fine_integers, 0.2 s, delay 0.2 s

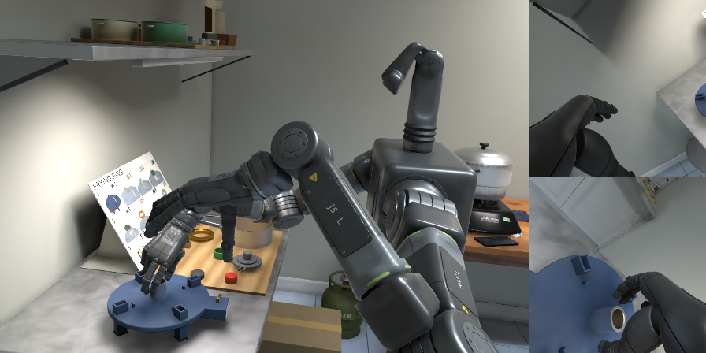R 549 63 955, 29 -4 -96, 18 98 2, 63, tips 15 7 124, 24 86 125, 7 86 125, -10 41 64, -22 40 58. L 372 364 1222, 30 0 -95, -95 0 -30, 96, tips 15 12 123, 21 -106 124, 4 -106 125, -13 -107 122, -28 -104 102. Base. Camera 182 963 1510, 13 -95 -28, -99 -16 5
54940,6268,95542,2536,28351,-157,6336,1538,728,12424,2370,8569,12509,656,8559,12504,-1007,4114,6444,-2177,3968,5797,37182,36356,122241,-20560,20612,-3145,9600,1504,1199,12309,2111,-10566,12424,398,-10619,12530,-1256,-10690,12154,-2814,-10436,10223,0,0,0

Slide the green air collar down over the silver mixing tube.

54591,4282,99856,2531,28124,-74,6341,1471,729,12371,2349,8636,12480,649,8534,12499,-1006,4014,6540,-2081,3966,5911,37198,36380,122228,-20551,20604,-3147,9600,1501,1195,12310,2112,-10563,12425,398,-10617,12531,-1257,-10691,12154,-2815,-10435,10223,-5,-1,-1
